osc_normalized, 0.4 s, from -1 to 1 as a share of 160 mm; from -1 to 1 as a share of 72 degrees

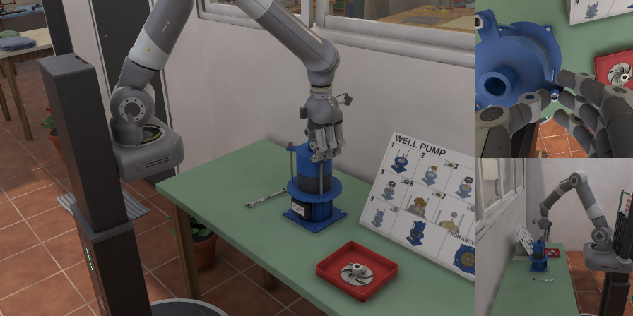R 485 -297 263, 0 0 -100, -14 -99 0, 9, tips 0 -16 175, 30 12 176, 0 16 178, -30 11 176. Camera -330 -1245 891, 44 78 -45, 85 -53 -8

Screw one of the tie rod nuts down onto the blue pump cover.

[0.002, -0.001, -0.001, 0.000, 0.003, -0.635, 1.00, 0.000, 0.000, 0.000, 0.000, 0.000, 0.000, 0.000, 0.000, 0.000, 0.000, 0.000, 0.000]
